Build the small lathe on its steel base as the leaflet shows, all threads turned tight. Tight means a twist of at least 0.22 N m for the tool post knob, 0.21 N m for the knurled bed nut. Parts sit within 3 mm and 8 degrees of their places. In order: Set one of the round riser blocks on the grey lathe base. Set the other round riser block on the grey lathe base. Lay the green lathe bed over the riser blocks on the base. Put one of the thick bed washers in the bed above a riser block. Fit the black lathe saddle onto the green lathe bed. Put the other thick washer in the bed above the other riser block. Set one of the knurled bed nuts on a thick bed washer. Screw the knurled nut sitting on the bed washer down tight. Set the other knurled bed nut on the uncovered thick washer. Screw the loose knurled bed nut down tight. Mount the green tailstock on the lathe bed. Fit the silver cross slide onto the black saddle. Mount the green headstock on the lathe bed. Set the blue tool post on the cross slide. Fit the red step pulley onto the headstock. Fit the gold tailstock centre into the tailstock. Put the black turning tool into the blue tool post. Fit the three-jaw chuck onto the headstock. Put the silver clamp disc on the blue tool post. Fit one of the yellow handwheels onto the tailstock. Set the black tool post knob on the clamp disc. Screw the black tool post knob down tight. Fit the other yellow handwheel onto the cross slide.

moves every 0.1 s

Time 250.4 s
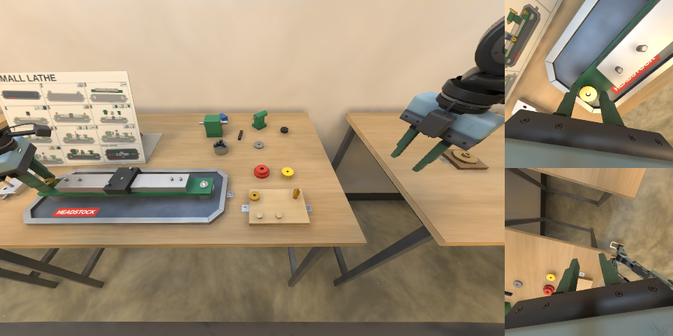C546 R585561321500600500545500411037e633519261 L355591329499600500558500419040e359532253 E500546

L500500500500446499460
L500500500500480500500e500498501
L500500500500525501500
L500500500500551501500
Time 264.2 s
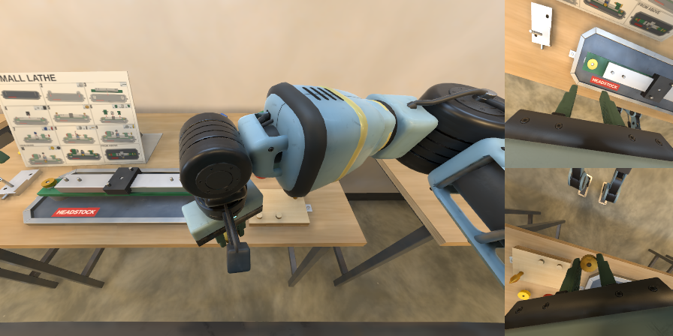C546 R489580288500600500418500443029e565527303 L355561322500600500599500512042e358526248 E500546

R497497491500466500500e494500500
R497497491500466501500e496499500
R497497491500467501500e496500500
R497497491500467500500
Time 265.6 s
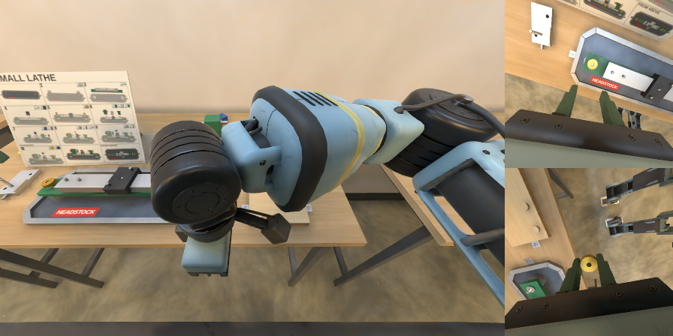C546 R486578280500600500499500400029e560529303 L355561322500600500599500512042e358526248 E500546

B524496519
B539494532
B549492539
B551492541
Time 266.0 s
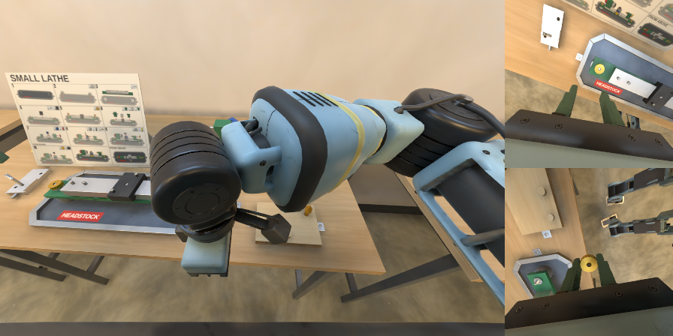C546 R486578280500600500498500400029e560529303 L355561322500600500599500512042e358526248 E500546

B545493535
B531495526
B514498512
hold
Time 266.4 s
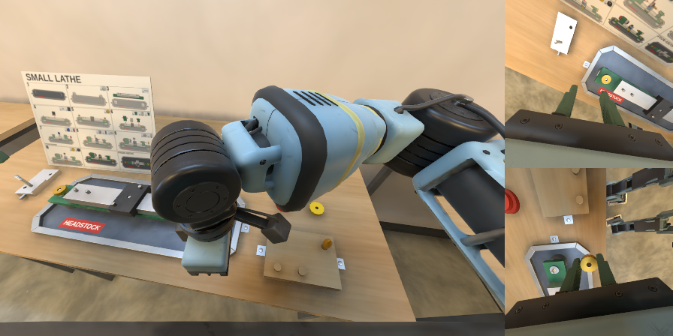C546 R486578280500600499498499400029e560529302 L355561322500600499599500512042e358526246 E500546

B499500500
B500500501
B503500502
B505499503
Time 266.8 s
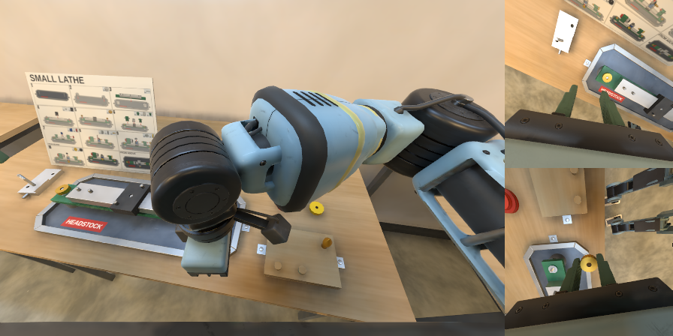C546 R486578280500600500499500400029e560529303 L355561322500600500599500512042e358526248 E500546

B506499504
B506499505
B506499506
B507498506
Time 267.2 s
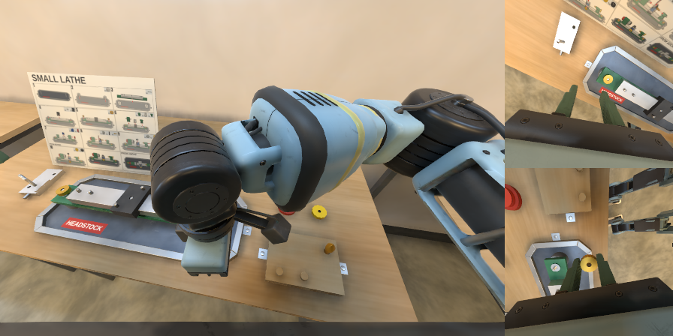C546 R486578280500600500498500400029e560529303 L355561322500600500599500512042e358526248 E500546

B508498506
B509498507
B509499508
R500500500 B510499508
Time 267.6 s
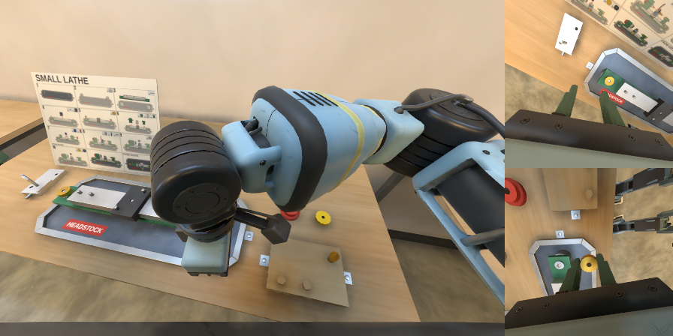C546 R486578280500600500498500400029e560529303 L355561322500600500599500512042e358526248 E500546

B510498508
B510498508
B510498508
B511498509
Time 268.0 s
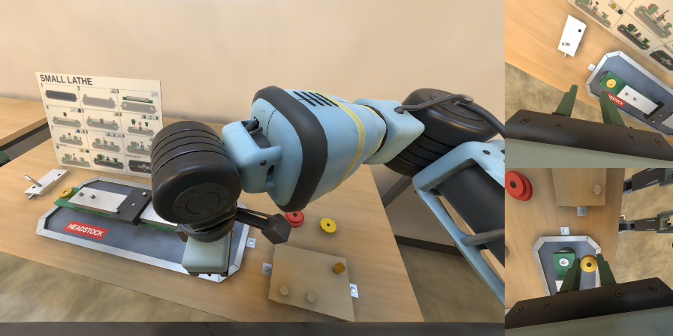C546 R486578280500600500498500400029e560529303 L355561322500600500599500512042e358526248 E500546

B511498509
B511498509
B510498509
B510498509
